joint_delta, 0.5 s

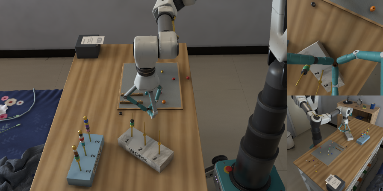R joints 65 24 -85 109 67 -92 -81, 488 14 903, -1 0 -100, -97 25 1, 8, tips 0 -10 167, 9 5 167, -10 5 167. Torso joints 460. Base. Camera 552 836 1729, -4 -75 -66, -100 9 -4

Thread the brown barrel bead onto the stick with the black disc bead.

R564420540389562463460492t500502499i497499499m503499499
